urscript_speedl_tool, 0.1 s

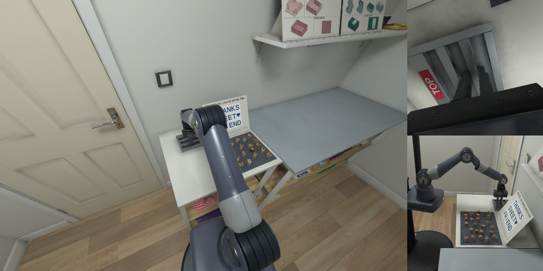R -89 676 619, 0 100 1, 39 1 -92, 16. Base. Camera 702, 0 70 71, 100 0 0

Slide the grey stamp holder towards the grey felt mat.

speedl(in_tool([0.000, 0.000, 0.000, 0.00, 0.00, 0.00]), a=5)
rq_move(184)
set_base([0.000, 0.000, 0.00])
